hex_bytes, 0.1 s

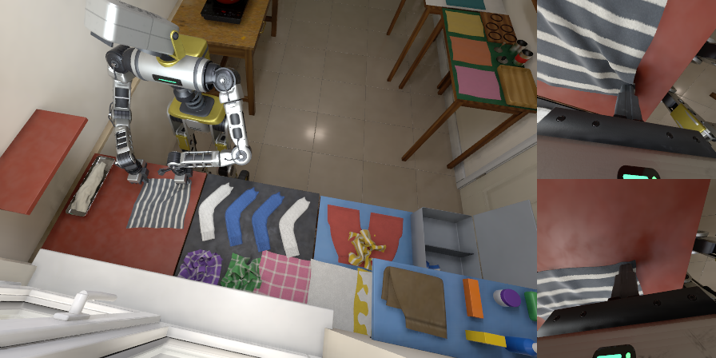R -591 1186 562, 0 100 0, 6 0 100, 0. L -383 1186 559, 0 100 -1, 1 1 100, 0. Base. Camera 1980, 2 90 44, 100 -2 0

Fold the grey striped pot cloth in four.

8037E67CA8048007E8DD18037E97C880380080EDD1800800800
